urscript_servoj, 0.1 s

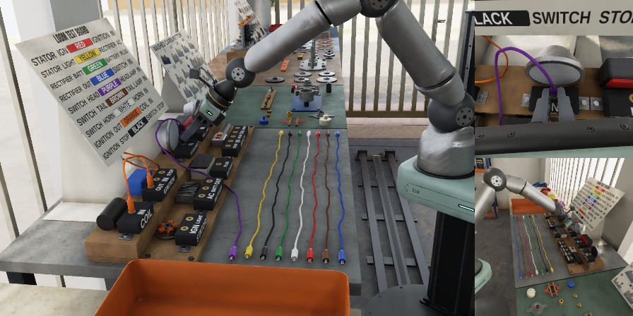R joints 28 32 -15 93 18 13 -10, 572 -453 97, 49 -48 -73, -69 -72 0, 10. Torso joints 425. Base. Camera 1241 560 527, -59 -71 -39, -75 65 -5
servoj([0.4968, 0.5552, -0.2634, 1.6284, 0.3088, 0.2249, -0.1777])
rq_move(232)
set_torso([0.425])
set_base([0.000, 0.000, 0.0000])

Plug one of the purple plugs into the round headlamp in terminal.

servoj([0.5061, 0.5727, -0.2509, 1.6292, 0.3124, 0.2199, -0.1821])
rq_move(254)
set_base([0.000, 0.000, -0.0001])
